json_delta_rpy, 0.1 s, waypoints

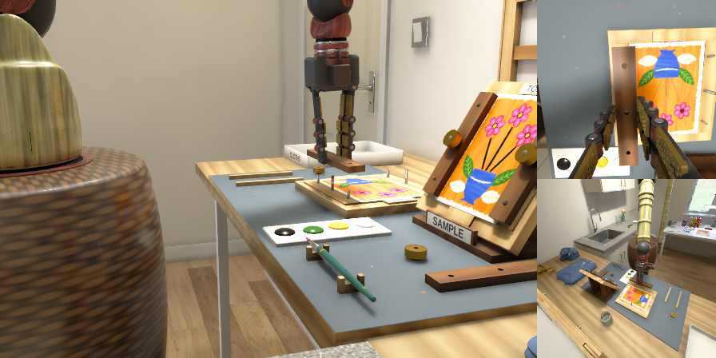R 594 78 115, 5 1 -100, 97 -26 5, 31. Base. Camera -35 -666 270, 53 82 -21, 84 -54 -1

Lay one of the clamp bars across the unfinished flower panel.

{"arm": {"position": {"x": 5.3, "y": 9.3, "z": -14.9}, "rotation": {"roll": 0.2, "pitch": 1.8, "yaw": -0.2}, "grip": 0.00}, "base": {"forward": 0.2, "left": -0.5, "turn_left": 0.0}}
